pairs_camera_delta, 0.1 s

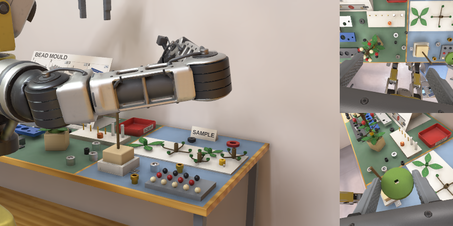R -73 -67 1257, -54 43 73, 74 -18 65, 54. L -238 -309 1375, 0 96 28, 74 19 -65, 110. Base. Camera 527, 0 -96 -28

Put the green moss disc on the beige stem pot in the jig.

R: position x=-6 y=+1 z=+0 rotation rx=+0.0 ry=+0.1 rz=+0.0 grip=-6 | L: position x=+0 y=+0 z=+0 | base forward=+0 left=+0 turn_left=+0.0
